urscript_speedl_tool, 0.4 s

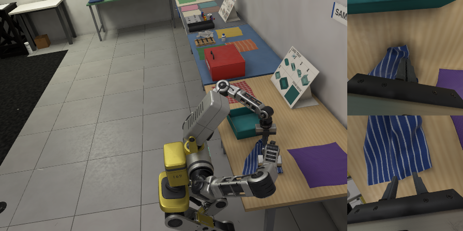R 329 1159 989, 5 95 31, 99 0 -16, 39. L 368 1164 1195, -1 100 -8, 99 0 -15, 1. Base. Camera 2006, -9 59 80, 99 15 0

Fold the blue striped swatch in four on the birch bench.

speedl(in_tool([0.033, 0.000, 0.066, -0.01, -0.40, 0.02]), a=5) # right
rq_move(165) # right
speedl(in_tool([0.000, 0.000, 0.000, 0.00, 0.00, 0.00]), a=5) # left
rq_move(255) # left
set_base([0.000, 0.000, 0.000])
